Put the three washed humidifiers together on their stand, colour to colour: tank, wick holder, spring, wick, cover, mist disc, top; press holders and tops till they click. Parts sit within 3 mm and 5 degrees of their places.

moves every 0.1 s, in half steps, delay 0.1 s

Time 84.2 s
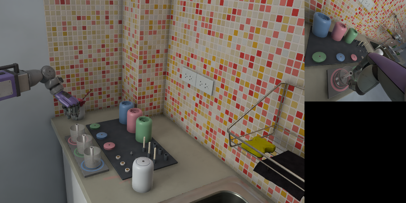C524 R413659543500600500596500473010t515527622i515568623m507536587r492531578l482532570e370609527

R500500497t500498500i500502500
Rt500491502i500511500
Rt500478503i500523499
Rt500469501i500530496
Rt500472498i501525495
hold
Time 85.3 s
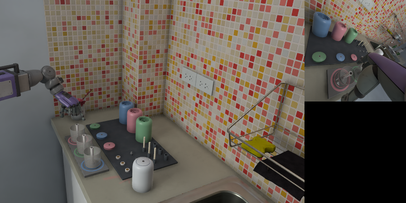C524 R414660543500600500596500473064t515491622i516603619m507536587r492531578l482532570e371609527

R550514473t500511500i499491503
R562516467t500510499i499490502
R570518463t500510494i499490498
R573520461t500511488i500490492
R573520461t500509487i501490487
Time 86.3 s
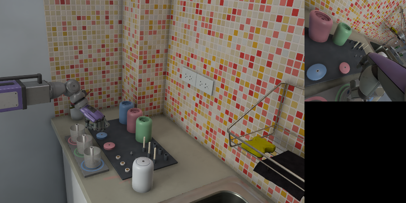C524 R448670526499600500596501473016t517523605i517572606m507536587r492531578l482532570e400617515

R573518461t501503499i501495499
R573518461i500496500
R572520462t500499500
R572520462t500502500i500498500
R572520462t499500500r500500499
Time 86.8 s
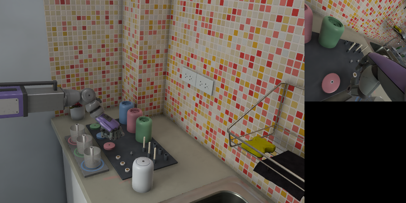C524 R466675516499600500596501473009t518527604i518566605m507536587r492531578l482532570e417622508

R573518461t500503499i501496499m500499497r500499497l501500499
R572518462t500502500i500499500m499500500r500500499l500500501
R572518462t500502499i500498499m500500499l501500500
R570520463t500501500i499502500m500501501r500500501l500501501
R563520468i500501500
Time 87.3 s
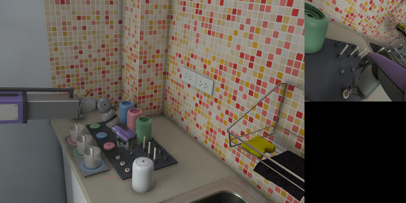C524 R485680507499600500596501473005t517530603i518564604m507536586r492531578l482532570e434626501

R544524475
R524524485
R508516494
hold
hold
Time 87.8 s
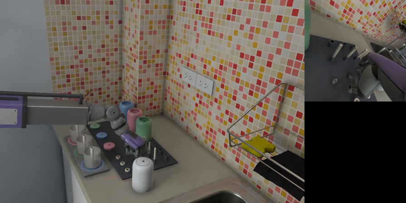C524 R491685504500600500596500473005t517530604i518565605m507537586r492531579l482533570e440631499

hold
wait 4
R498510501
R498520501t500501500i500499500
R499526498t500505501i500496500
R499524498
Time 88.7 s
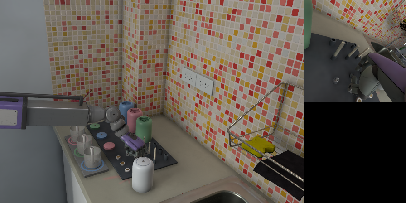C524 R491688504500600500596500473004t517532604i518564605m507537586r492531579l482533570e440634499

Rt500504500i500495499
Ri501495499
Ri501495499
R499500498t500502500i501495499
Rt500503500i500496499
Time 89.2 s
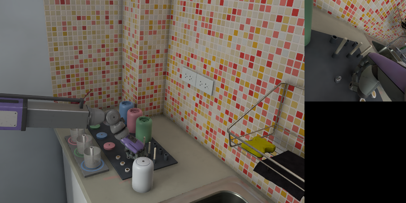C524 R491690504500600500596500473000t517536604i519557604m507537586r492531579l482533570e440635499

Rt500501500i500499500
Rt501501498i501498498m500499499r500500498l501499499
Rt501503497i501497498m500498496r500499496l501499496
hold
Rt500504498i500496498m500498496r500499496l502499496
